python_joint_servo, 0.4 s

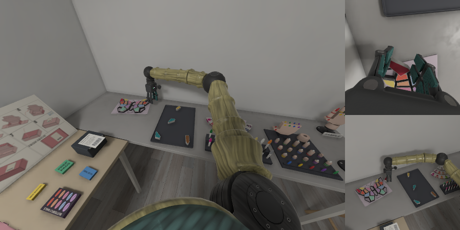R joints 102 48 73 70 -79 -85 1, 895 -455 871, -2 1 -100, -33 94 2, 55. Torso joints 529. Base. Head -39 39. Camera 118 -55 1389, 61 -49 -62, -62 -78 0
arm.servo_j([1.773, 0.844, 1.271, 1.221, -1.378, -1.490, 0.012])
arm.gripper.move(0.055)
torso.move(0.529)
base.move(0.000, 0.000, 0.000)
head.move(-0.672, 0.674)

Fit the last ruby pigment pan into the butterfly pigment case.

arm.servo_j([1.723, 0.713, 1.279, 0.952, -1.362, -1.485, -0.624])
arm.gripper.move(0.046)
head.move(-0.671, 0.674)
